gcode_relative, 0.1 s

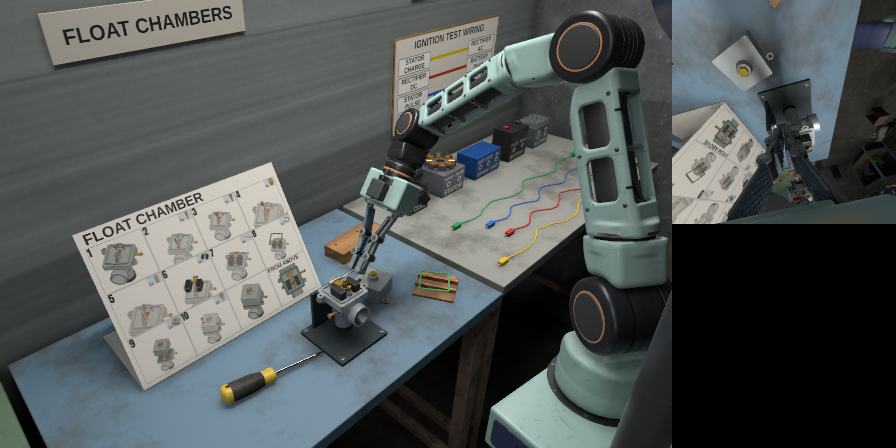R 461 135 134, -9 56 -82, -99 -15 0, 4. Base. Camera -198 622 719, 71 -47 -52, -56 -82 -3

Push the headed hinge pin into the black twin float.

G91 G1 X1.5 Y1.6 Z-1.0 A0.0 B0.0 C0.0 S0.4
